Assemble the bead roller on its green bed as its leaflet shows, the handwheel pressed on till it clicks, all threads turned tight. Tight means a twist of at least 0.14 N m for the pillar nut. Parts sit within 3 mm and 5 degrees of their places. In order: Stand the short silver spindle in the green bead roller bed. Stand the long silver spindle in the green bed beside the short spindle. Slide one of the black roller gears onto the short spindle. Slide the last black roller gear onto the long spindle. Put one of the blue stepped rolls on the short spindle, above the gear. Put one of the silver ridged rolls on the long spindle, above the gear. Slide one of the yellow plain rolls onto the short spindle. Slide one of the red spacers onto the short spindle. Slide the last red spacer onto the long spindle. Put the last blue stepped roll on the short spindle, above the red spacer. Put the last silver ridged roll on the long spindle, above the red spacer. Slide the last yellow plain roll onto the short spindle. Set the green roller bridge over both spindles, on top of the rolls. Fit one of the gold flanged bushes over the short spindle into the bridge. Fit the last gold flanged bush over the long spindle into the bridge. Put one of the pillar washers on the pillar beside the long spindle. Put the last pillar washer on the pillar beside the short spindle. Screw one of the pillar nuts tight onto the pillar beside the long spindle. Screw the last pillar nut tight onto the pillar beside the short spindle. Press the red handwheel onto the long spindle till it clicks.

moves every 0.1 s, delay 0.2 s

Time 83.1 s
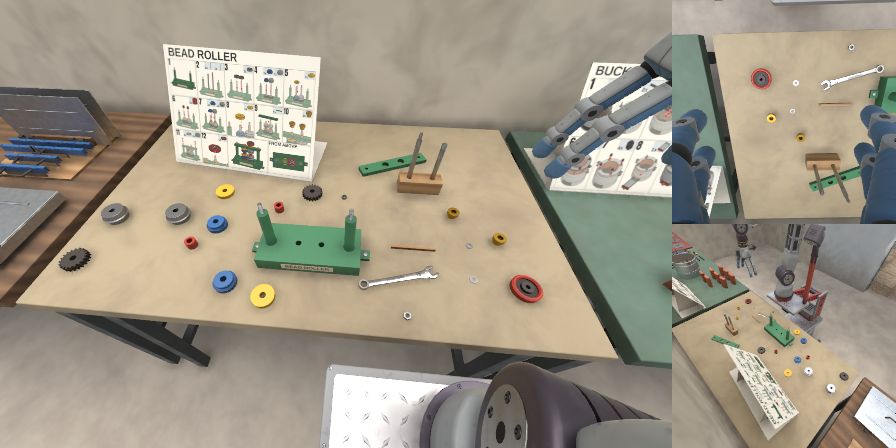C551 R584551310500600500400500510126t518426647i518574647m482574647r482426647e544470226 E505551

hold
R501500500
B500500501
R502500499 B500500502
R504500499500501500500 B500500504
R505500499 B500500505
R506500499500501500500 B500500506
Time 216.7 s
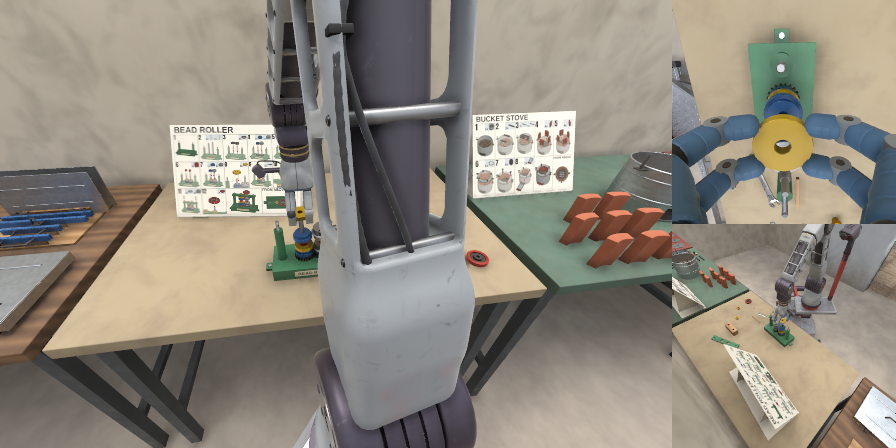C537 R478595380500600500486500599033t519475631i518524630m482522630r482476630e501475309 E444537

R500517500
R501516500
R502512500
R503507500
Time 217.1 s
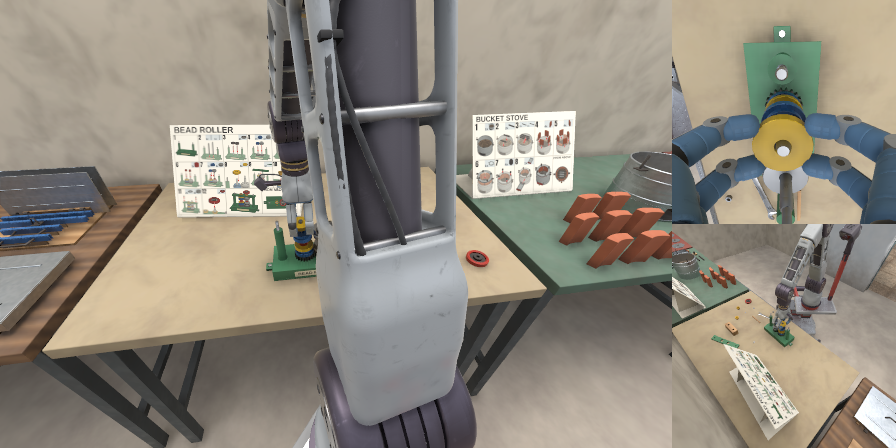C537 R478602380500600500486500599033t519475631i518524630m482522630r482476630e500477313 E444537

hold
hold
hold
Rt500504498i500493497m500494498r500507497
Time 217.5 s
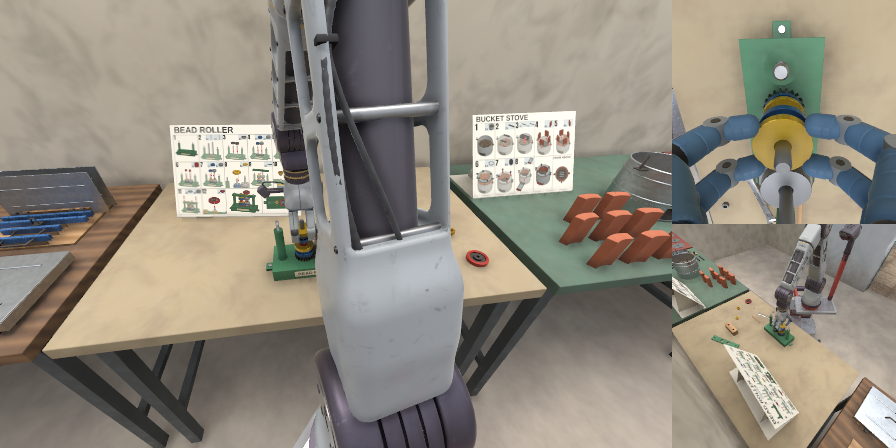C537 R479605380500600500486500599033t519475631i518524630m482522630r482476630e500477314 E444537

Rt500499500i500499500m500499500r500501500
Ri500501500m500501500r500499500
hold
Rt500499500i500502500m500502500r500499500
Rt500498500r500498500
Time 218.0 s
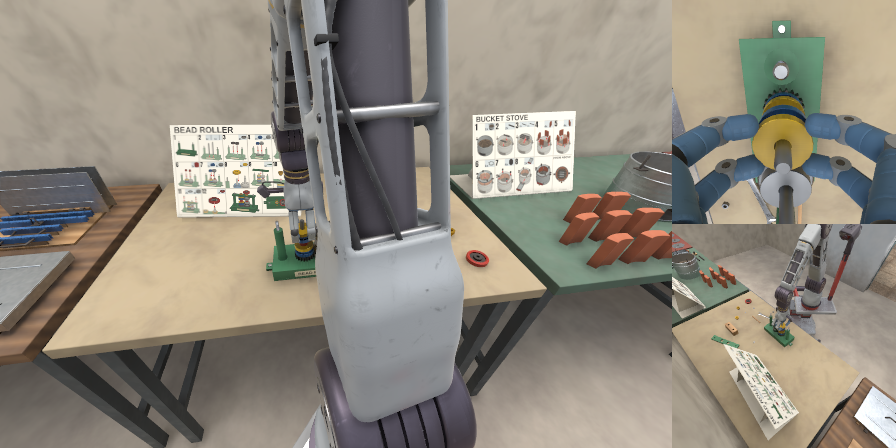C537 R479605380500600500486500599035t519474631i518525631m482523631r482475631e500477314 E444537

Rt500495500i500505500m500505500r500495500
Rt500494500i500506500m500508500r500493500
Rt500496500r500495500
hold
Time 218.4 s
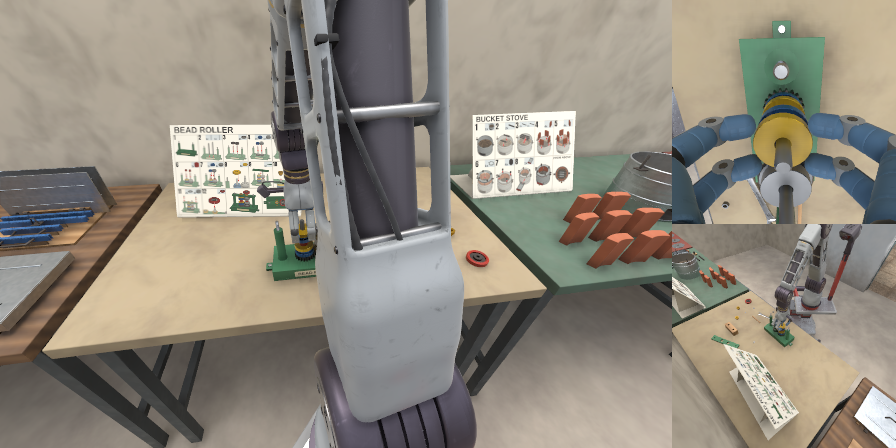C537 R479604380500600500486500599043t519469631i518529631m482527631r482471631e500477314 E444537

hold
Ri500501500
R500496500
R500490500
R501480501
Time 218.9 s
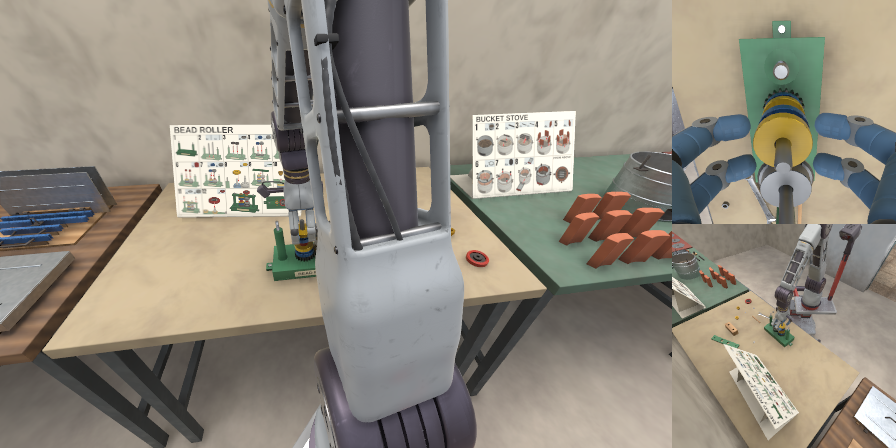C537 R479604380500600500486500599048t519467631i518532631m482532631r482468631e500477314 E444537

R502469504
R506464514500498500500
R512468527499496500500
R519479540499494500500
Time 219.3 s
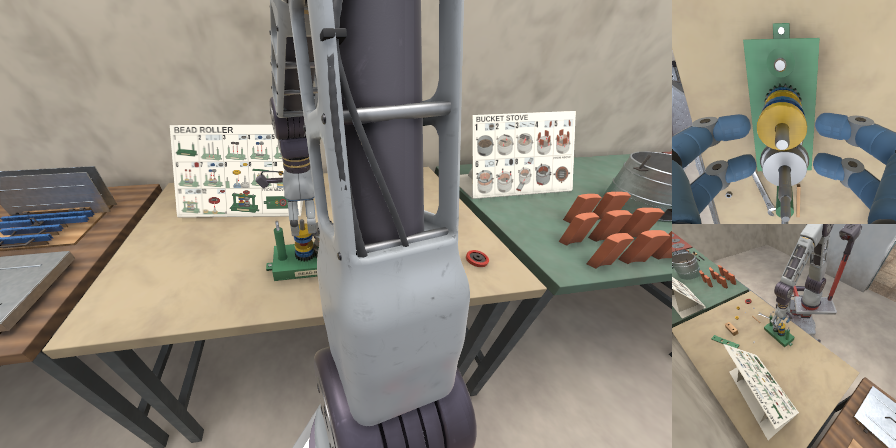C537 R479594381500600501486499599048t519467631i518532631m482532631r482468631e502475308 E444537

R523491550500493500500
R525503555500493499500
R526511556500493499500
R526517555500492500500
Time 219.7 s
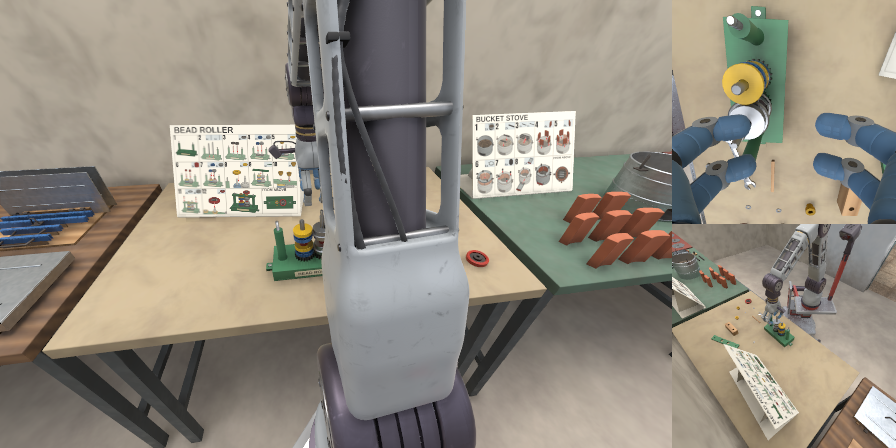C537 R487587399499600500477500597048t519467631i518532631m482532631r482468631e504479321 E444537

R525520554501492500500
R524523553501493500500
R524524552501493500500
R524526551501493500500
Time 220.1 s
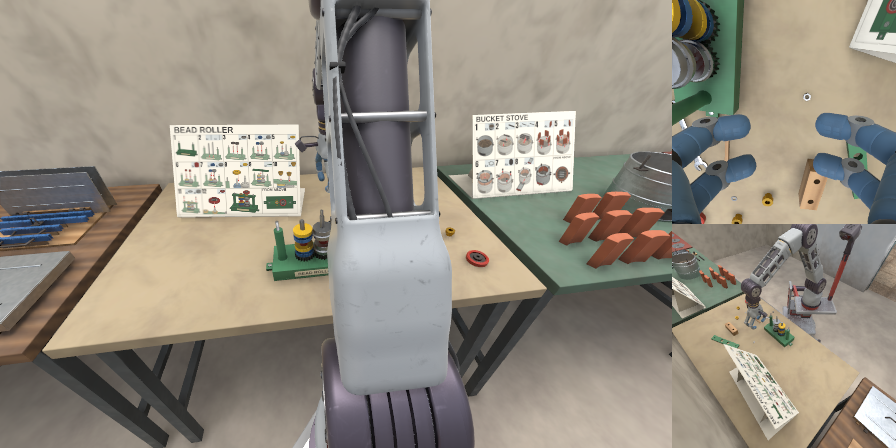C537 R498594422500600499466501594048t519467631i518532631m482532631r482468631e506491341 E444537

R524527550501493499500
R523529550501493499500
R523531550501493500500
R521530546501494500500
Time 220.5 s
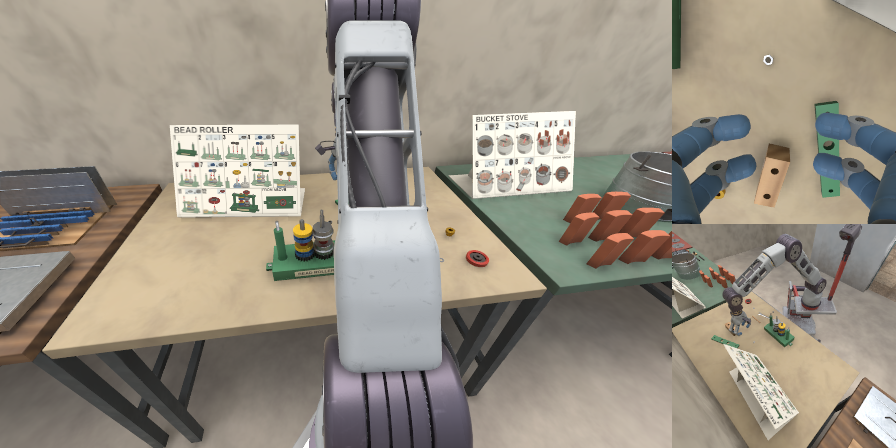C537 R508605444500600499456501590048t519467631i518532631m482532631r482468631e511508359 E444537

R518528539501495500500
R513523529501496500500
R508517518
R504509509
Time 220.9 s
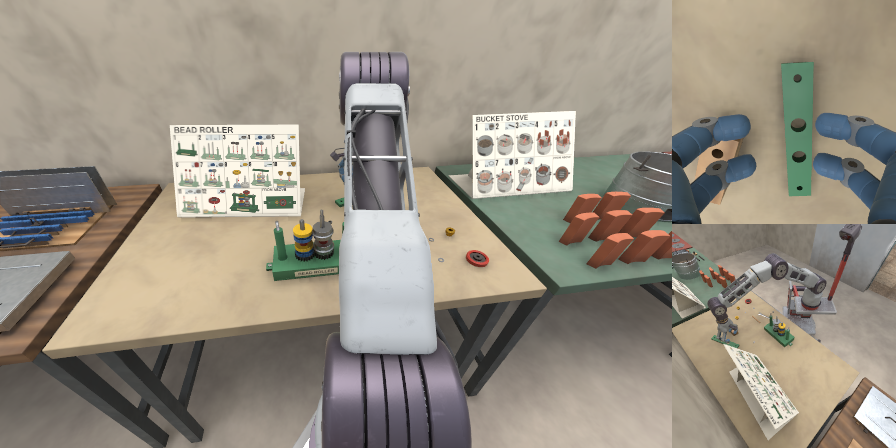C537 R517617462500600500449500586048t519467631i518532631m482532631r482468631e515528373 E444537

hold
hold
R500500500500499500500
hold
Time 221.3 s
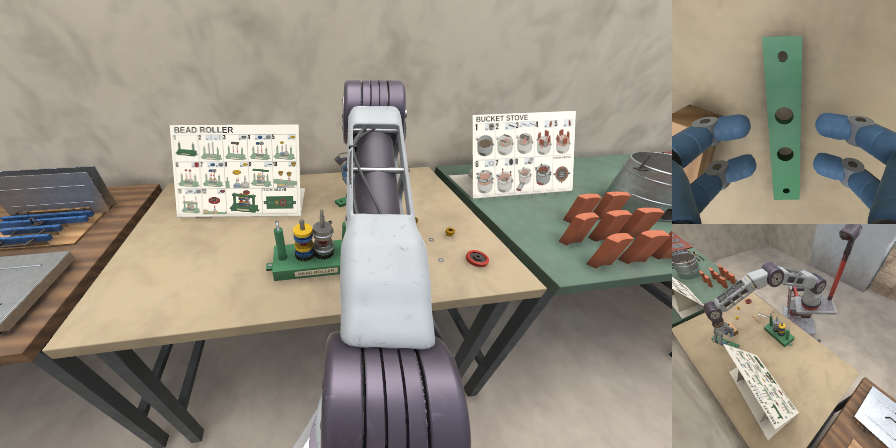C537 R518621465500600500448500585048t519467631i518532631m482532631r482468631e515532374 E444537

hold
R499505499
R499510499
R499517500
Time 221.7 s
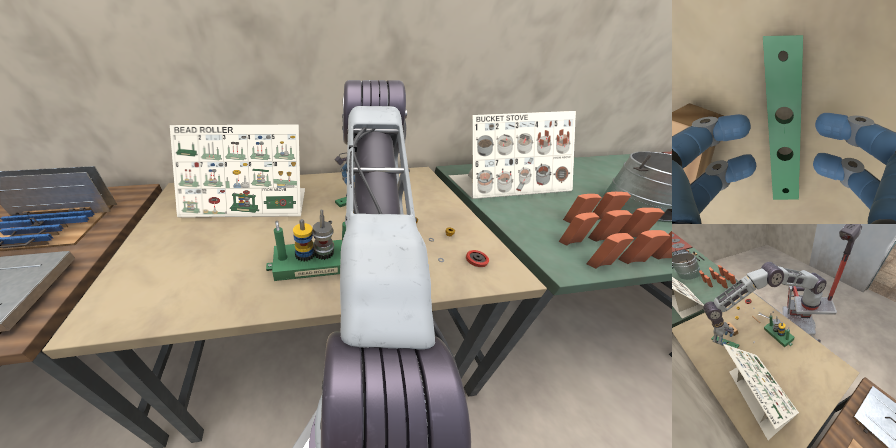C537 R518621465500600500447500585048t519467631i518532631m482532631r482468631e515532374 E444537

R499521500
R499521500
R500516500
R501514500
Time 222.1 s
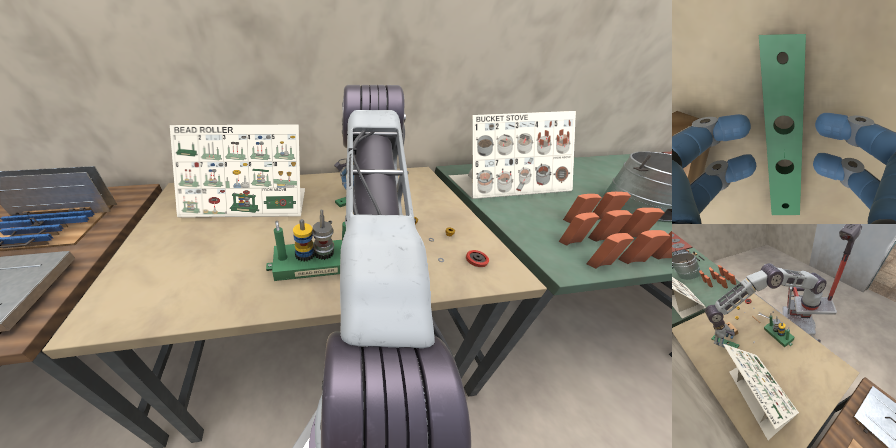C537 R518629465500600500447500585048t519467631i518532631m482532631r482468631e515535376 E444537

R500511500
R500506500
hold
hold
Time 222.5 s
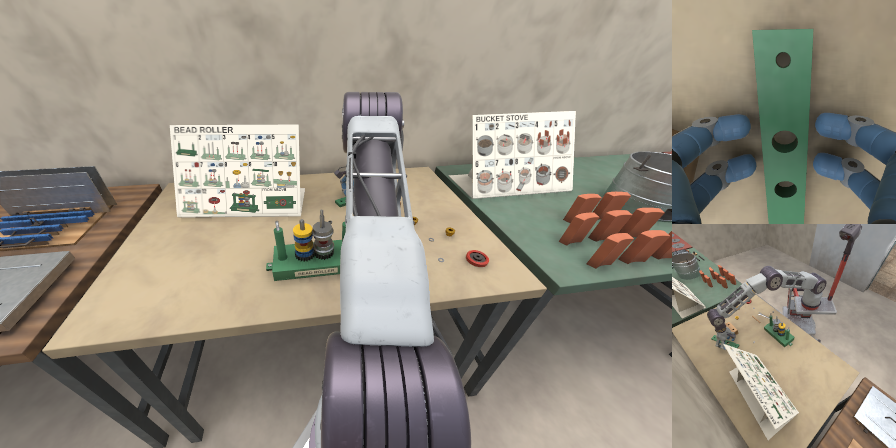C537 R518634465500600500447500585048t519467631i518532630m482532630r482468631e515538377 E444537

Rt500503500i500497500m500497500r500503500
Rt500505500i500495500m500495500r500505500
hold
Rt500504500i500495500m500495500r500505500
Rt500505500i500495500m500495500r500505500
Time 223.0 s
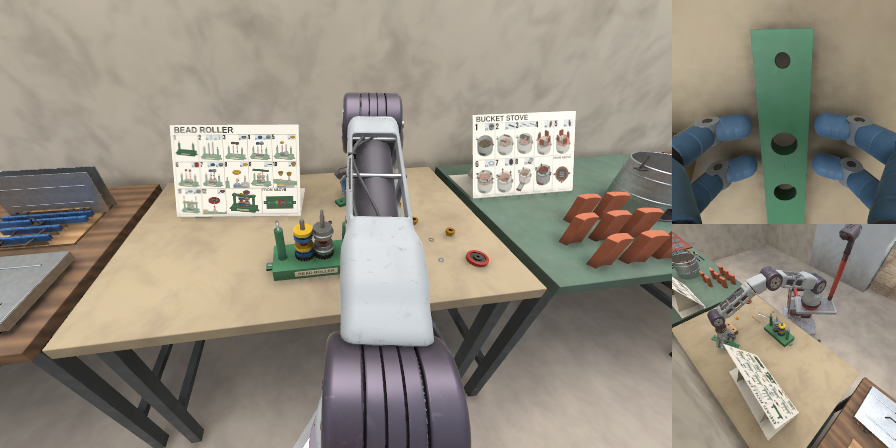C537 R518634465500600500447500585042t519471631i518529630m482529630r482471631e515537377 E444537

Ri500495500m500495500r500505500
Ri500495500m500495500r500505500
Rt500498500i500499500m500499500r500501500
Rt500503497i500492496m500492496r500509496
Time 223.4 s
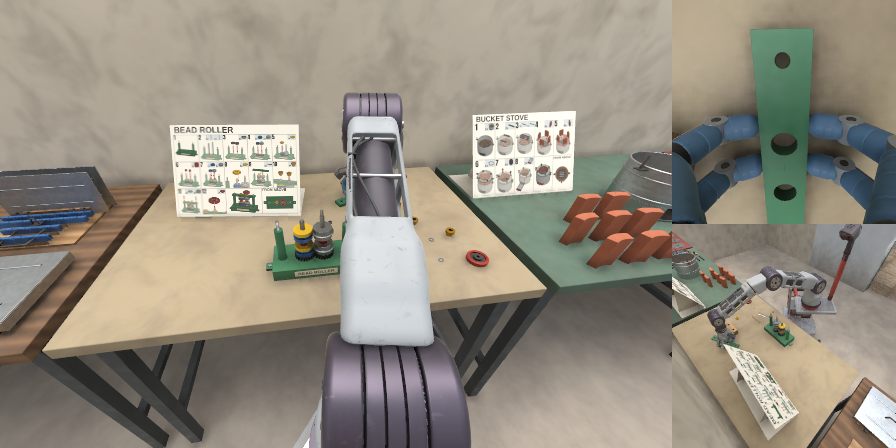C537 R518634465500600500447500585033t519475631i518525631m482524631r482476631e515537377 E444537

Rt500509495i500484492m500484492r500516492
Rt500512494i500479489m500479489r500521489
Ri500481491
R500496500m500481491
R500489500
R497478495500501500500
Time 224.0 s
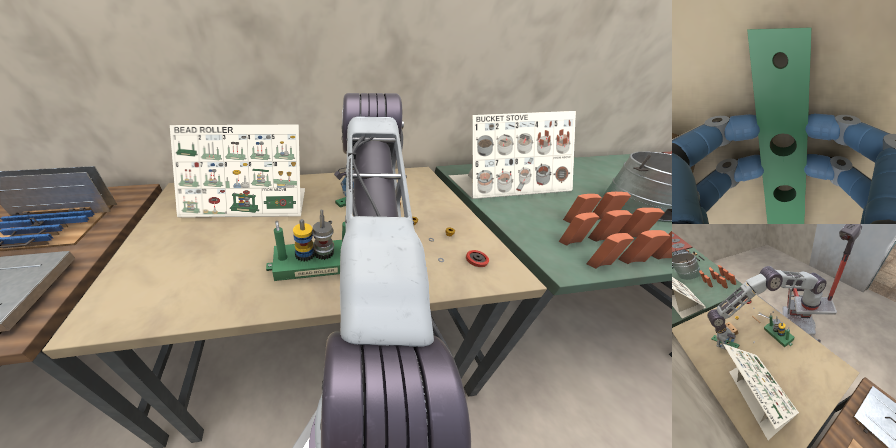C537 R518634465500600500447500585030t519476629i518523629m482523629r482477630e515538377 E444537

R493467486500502499500
R487459472500504499500
R483457460501506500500
R479460453501507500500
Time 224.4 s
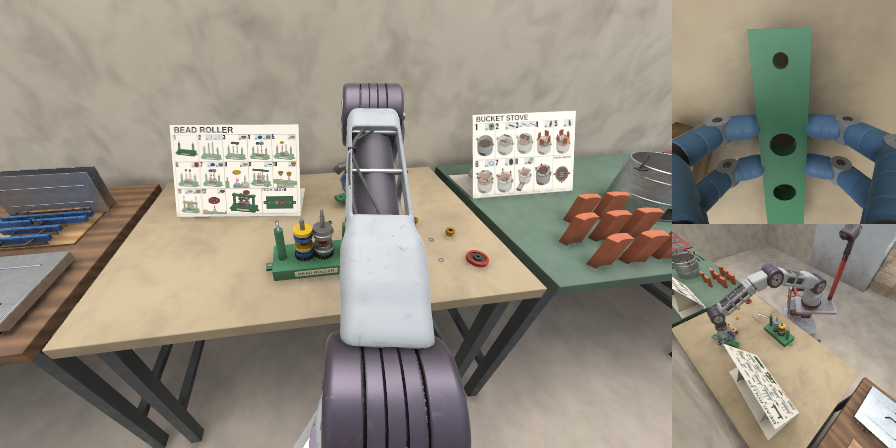C537 R516625461500600500449500586030t519476629i518523629m482523630r482477630e513525371 E444537

R477464449500507500500
R476467447499507500500
R476468446499507500500
R475471446499507500500
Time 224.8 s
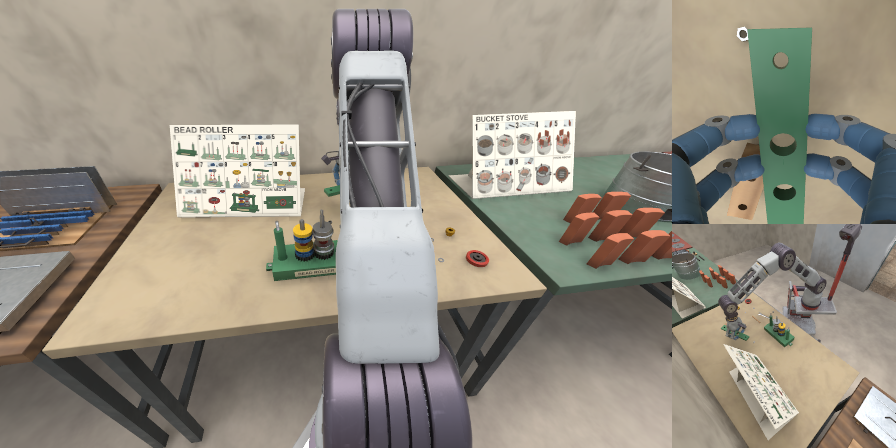C537 R507609441500600501458499591030t519476629i518523629m482523630r482477630e509502353 E445537

R476471446500507499500
R475473445500508499500
R474474445499508500500
R475476444499508500500
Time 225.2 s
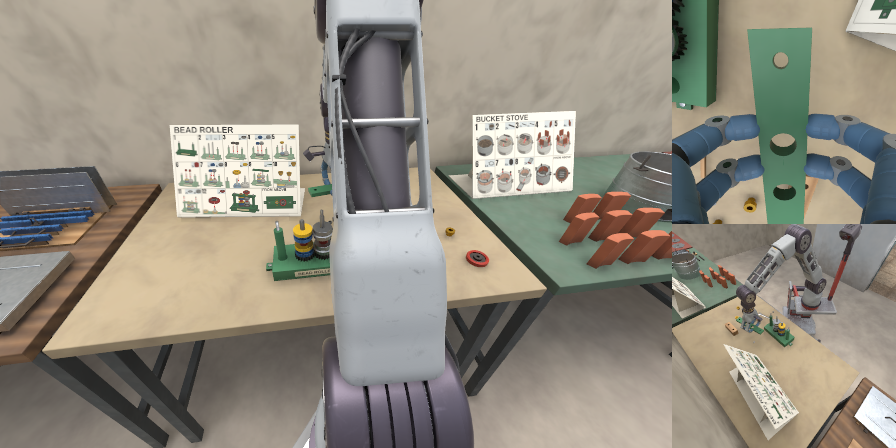C537 R497597418500600501468499595030t519476629i518523629m482523630r482477630e505486333 E444537

R475478444499508500500
R476482446500507500500
R478487452499507500500
R483493462499505500500
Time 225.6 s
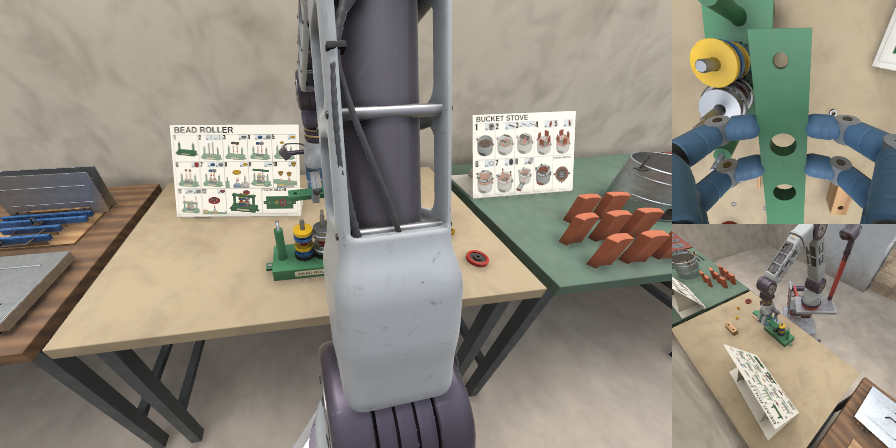C537 R486588394500600500479500598030t519476629i518523629m482523630r482477630e503476312 E444537

R489501477499503500500
R494503489
R498502497
hold
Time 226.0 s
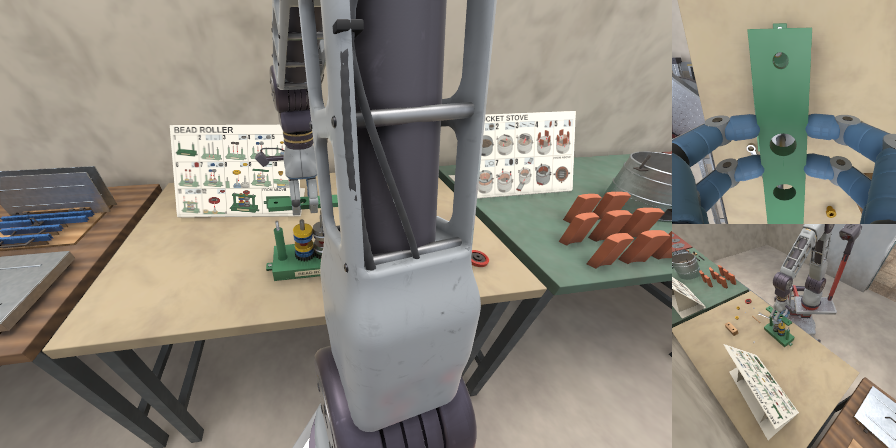C537 R480587381500600500485500599030t519476629i518523629m482522630r482477630e503474304 E444537

R500499500
hold
R500502500500501499500
R500508501500501498500
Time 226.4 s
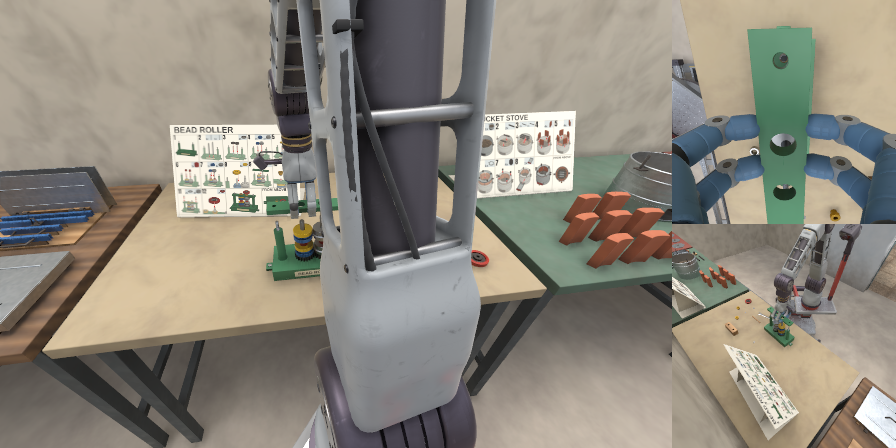C537 R480588380500600500485500599030t519476629i518523629m482523630r482477630e503474304 E444537

R500513501
R500515501
R500514500501500499500
R500511500
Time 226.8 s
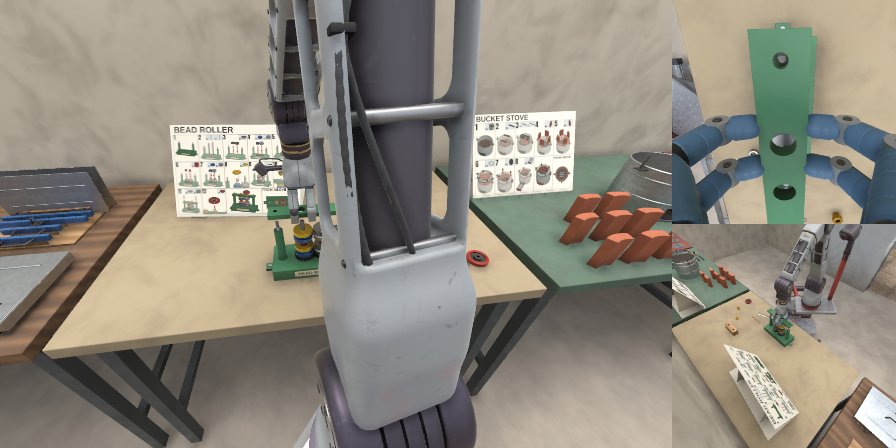C537 R480593380501600499486501599030t519476629i518523629m482523630r482477630e502475307 E444537

R500508500
R500509500
R500511500
R500512500
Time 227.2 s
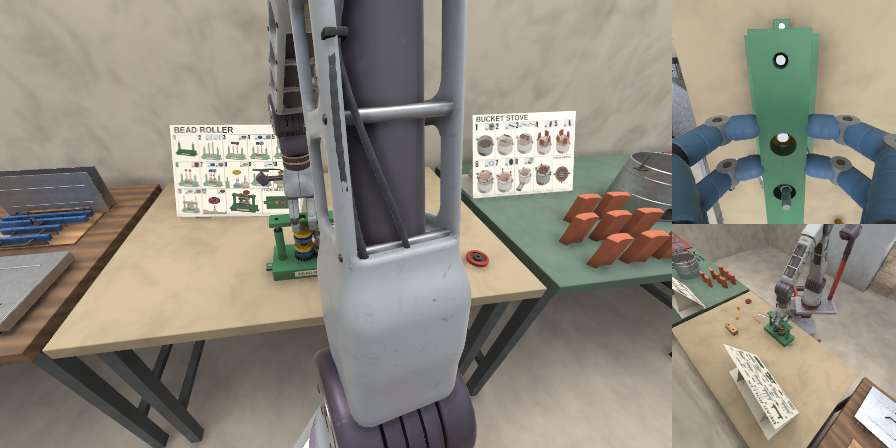C537 R480598380502600500486500599030t519476629i518523629m482523630r482477630e501476310 E444537

R500509500
hold
hold
R500500500t500508497i500486495m500485493r500516493
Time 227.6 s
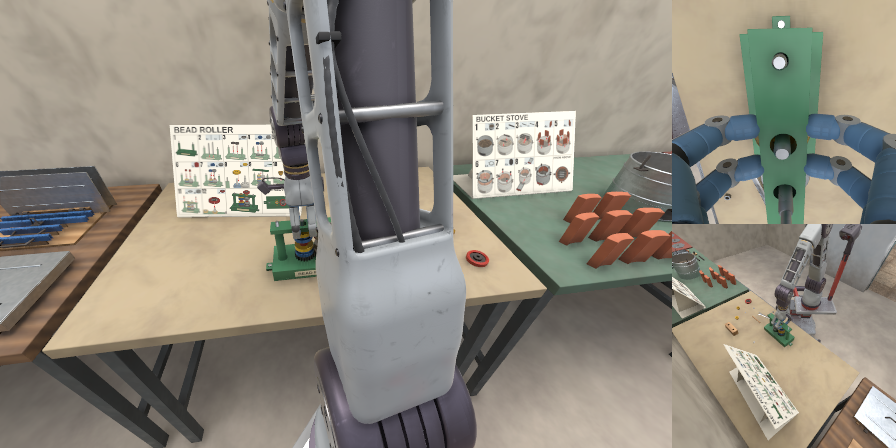C537 R480602380502600500486500599030t519476629i518523630m482523630r482477630e500477313 E444537

Rt500503499i500495498m500494498r500506498
Rt500499500i500499500m500500501r500500501
Ri500501500m500501500r500499500
Rt500499500
Rt500499500i500501500m500500499r500500499
Rt500497500i500502500m500502500r500498500
Rt500492501i500507500m500508500r500493500
Rt500493501i500508500m500509500r500492500
Rt499496501i500505501m500506500r500495500
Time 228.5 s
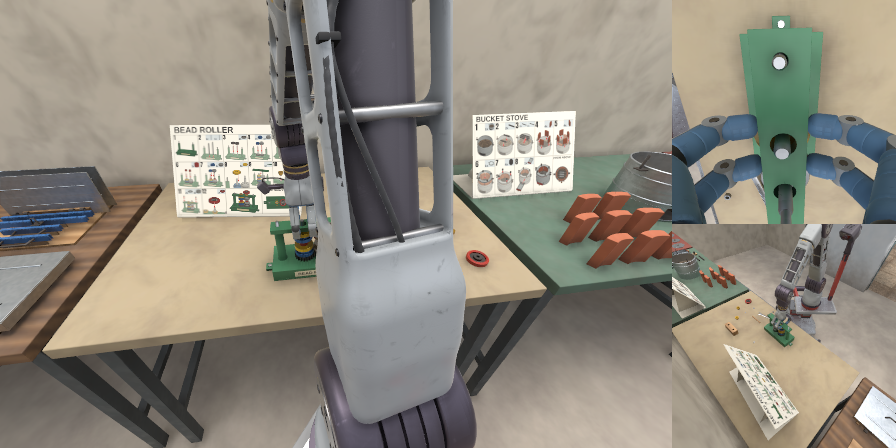C537 R480602380502600500486500599037t519473630i518526630m482526630r482474630e500477313 E444537

Ri500502500m500502500
hold
R500498500t500501500
R500493500
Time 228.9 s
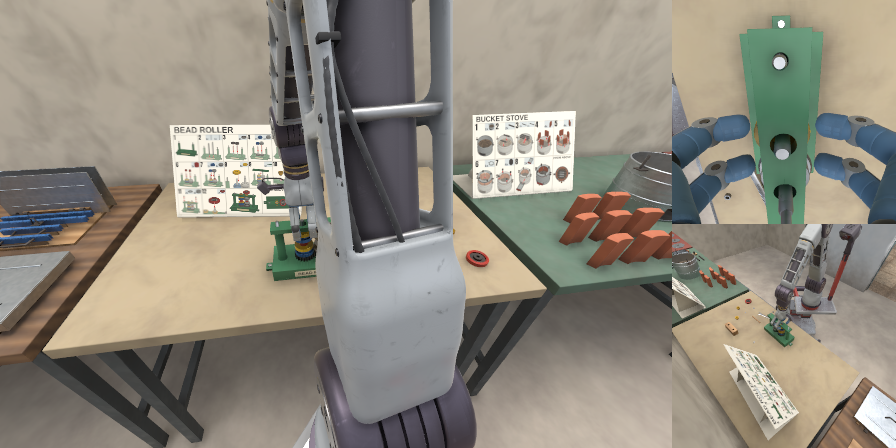C537 R480602380502600500486500599048t518467631i518532631m482532631r482468631e500477313 E444537

R501487500
R504478501
R509472503
R523476507
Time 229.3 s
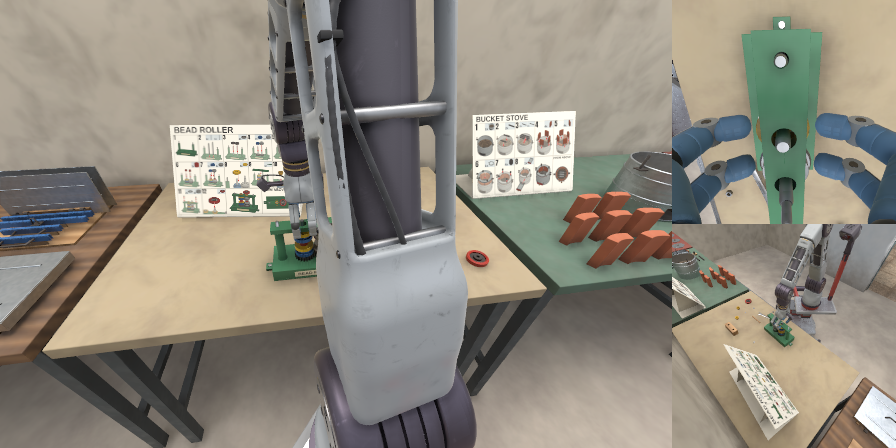C537 R480598380502600500486500599047t518468631i518532630m482532631r482468631e502475309 E444537

R539484511
R552494515
R557501517
R559508518499500500500
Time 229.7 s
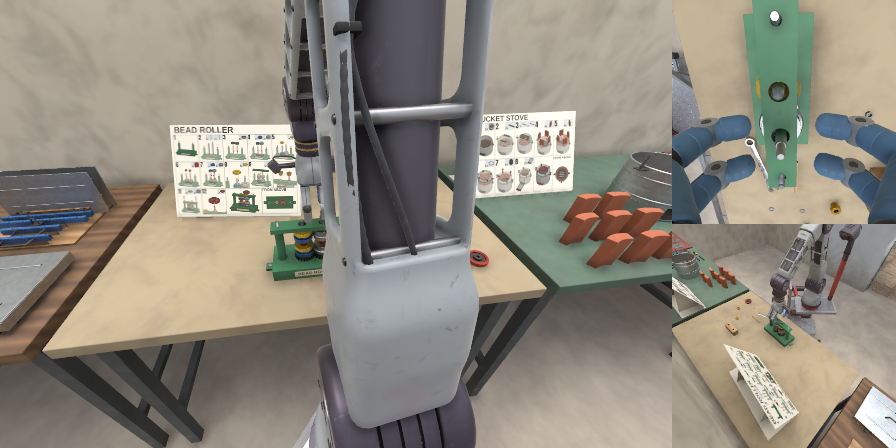C537 R492589384502600501486500599047t518468631i518532630m482532631r482468631e507474307 E444537

R560510518
R560513517500500500500
R559514517
R558516517
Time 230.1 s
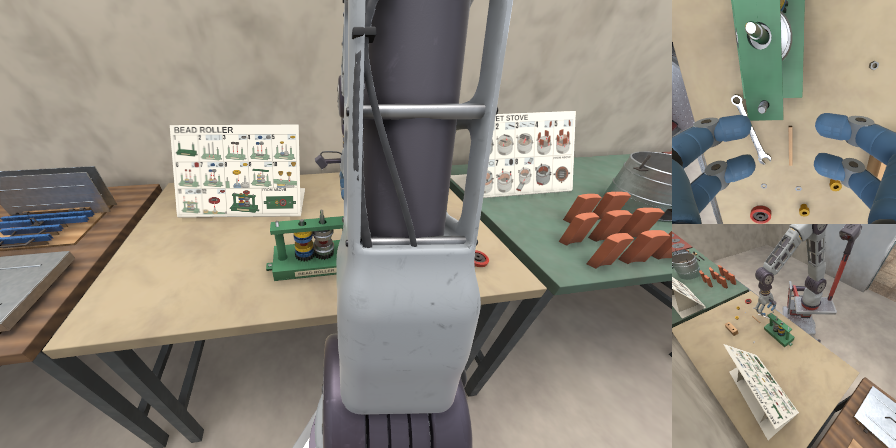C537 R517593391501600500486501599047t518468631i518532630m482532631r482468631e514477315 E444537

R558517518
R558518517
R557520517
R557520517
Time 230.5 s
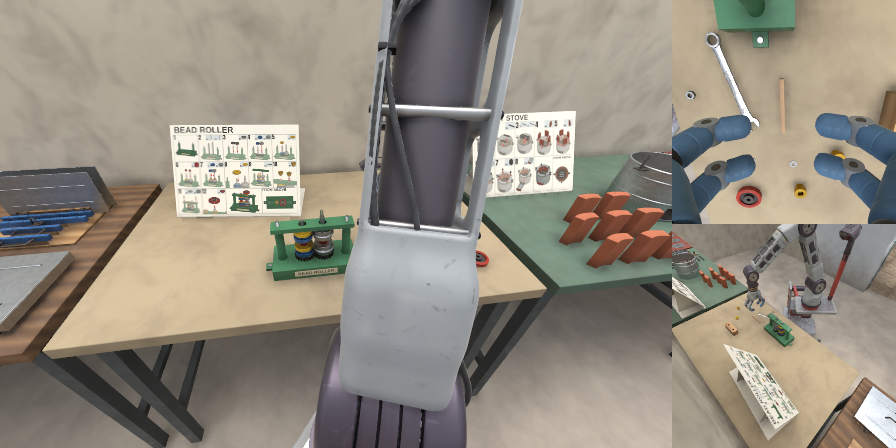C537 R542599399500600500486500599047t518468631i518532630m482532631r482468631e524482325 E444537

R556521517500500500500
R556521516
R554523516
R549521514
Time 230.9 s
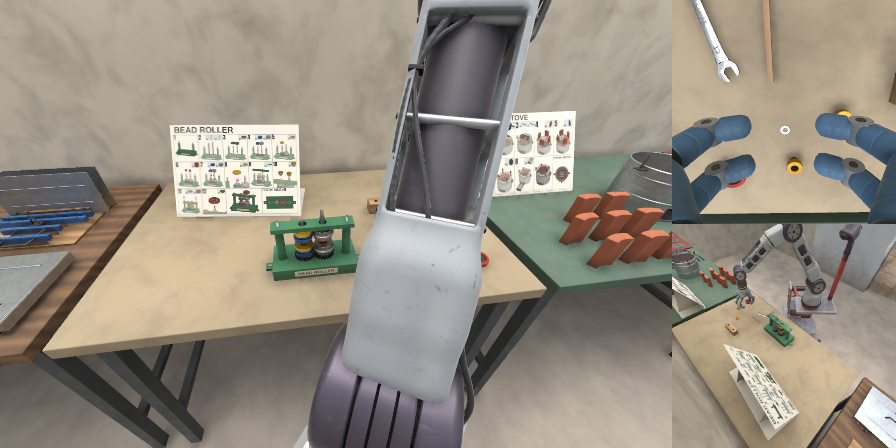C537 R566608406500600500486500599047t518468631i518532630m482532631r482468631e537491336 E444537

R540520512
R527515508
R515511505
R507505502
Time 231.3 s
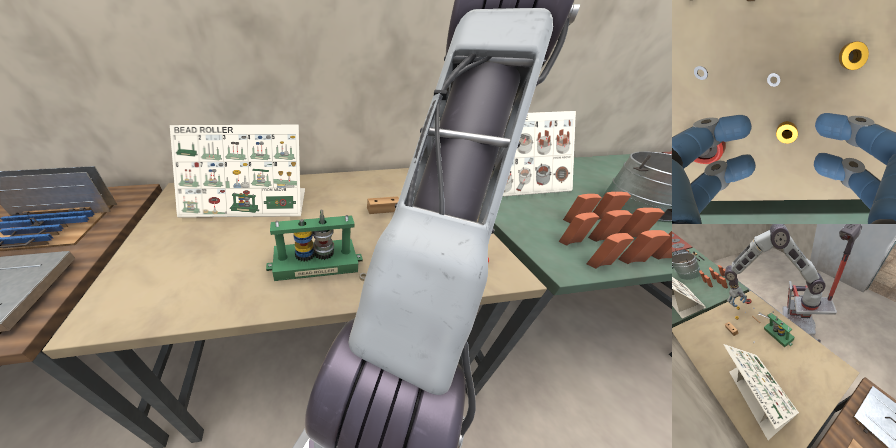C537 R585617411500600500486500599047t518468631i518532630m482532631r482468631e548501343 E444537

hold
hold
hold
hold
R500507500t500501500i500499500m500498500r500502500
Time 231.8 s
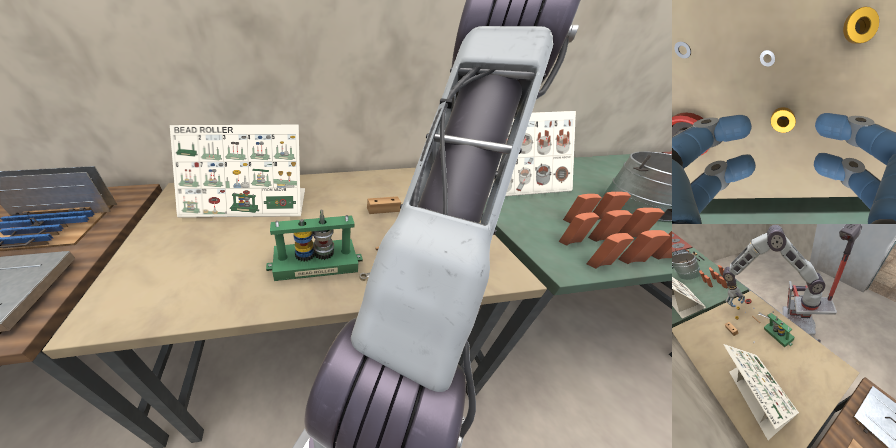C537 R587619412500600500486500599047t518468631i518532630m482532631r482468631e549502344 E444537

R501514499t500505500i500495500m500494500r500506500
R501523499t500508500i500492500m500491500r500509500
R501526499t500507500m500496500r500504500
R500524500t500503498i500494498m500494498r500506498
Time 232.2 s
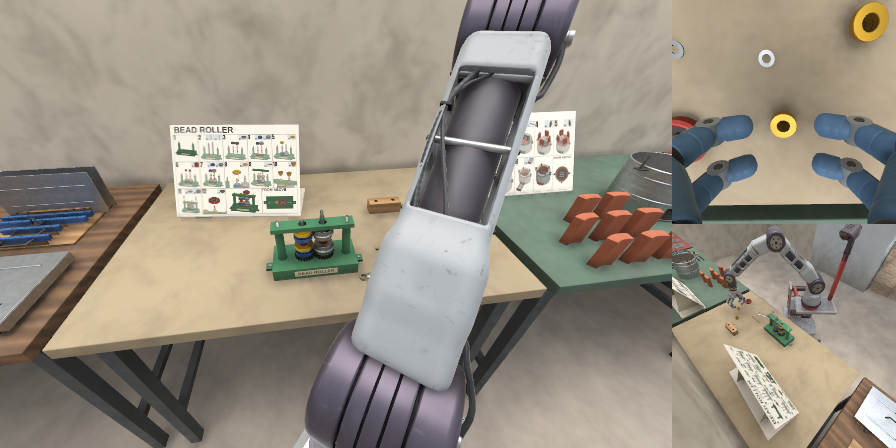C537 R588624412500600500486500599039t518472631i518528630m482528631r482472631e550504346 E444537

R500517500t500499500i500499500m500499500r500501500
R500509500t500501500i500497500m500496500r500504500
R500504500t500502501i500498501
Rt500502500i500500501m500499500r500501500
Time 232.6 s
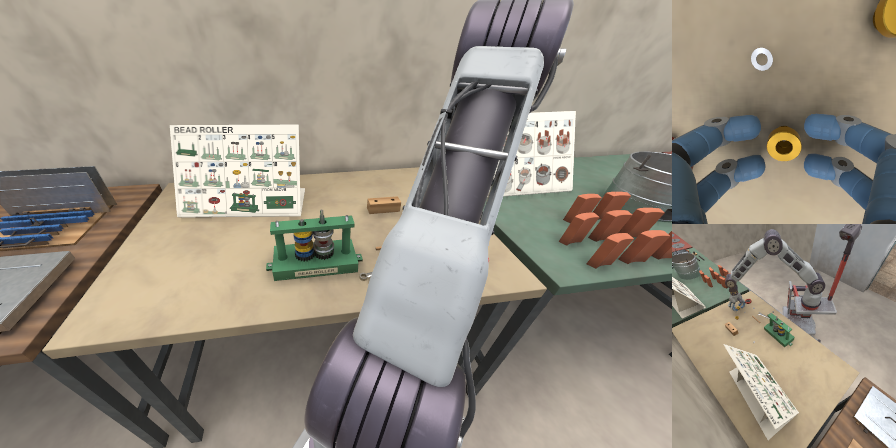C537 R588632412500600500486500599032t518475630i518523630m482524630r482476630e552508349 E444537

Rt500505498i500492497m500492497r500508497
Rt500501500i500499500m500499500r500501500
Rt500503501i500496501m500496501r500504501
Rt500503501i500497502m500497502r500503502
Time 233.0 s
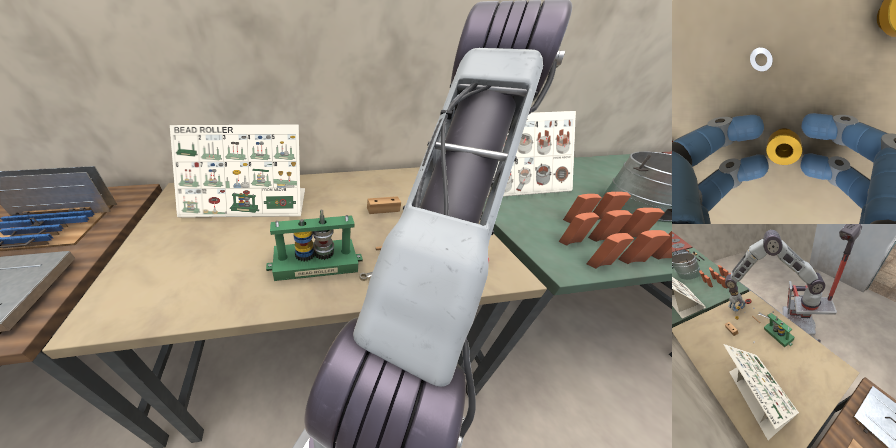C537 R588632412500600500486500599023t518479629i518518629m482518629r482482629e552508349 E444537

Rt500504500
Rt500504500i500495500m500495500r500505500
Rt500504500i500495500m500495500r500505500
Rt500504500i500495500m500495500r500505500
